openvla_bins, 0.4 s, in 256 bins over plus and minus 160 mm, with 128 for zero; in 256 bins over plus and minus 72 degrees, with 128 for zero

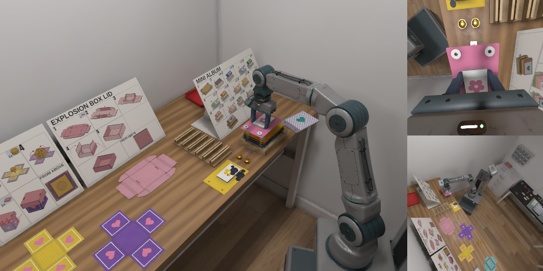R 239 -53 1313, 5 77 63, -74 -40 54, 55. Base. Camera 924, -5 -77 -63

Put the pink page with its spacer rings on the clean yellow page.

149 111 147 128 128 128 115 128 128 128
